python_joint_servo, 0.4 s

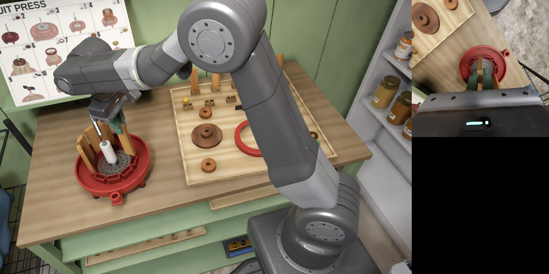R joints -53 38 70 0 72 -3, 446 406 249, 0 -1 -100, -83 56 -1, 11. Torso joints 544. Base. Camera -163 300 833, 64 -14 -75, -27 -96 -5
arm.servo_j([-0.929, 0.671, 1.217, -0.008, 1.255, -0.045])
arm.gripper.move(0.011)
torso.move(0.544)
base.move(0.000, 0.000, 0.000)

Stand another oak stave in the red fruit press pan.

arm.servo_j([-1.037, 0.833, 0.977, 0.001, 1.328, 0.111])
arm.gripper.move(0.000)
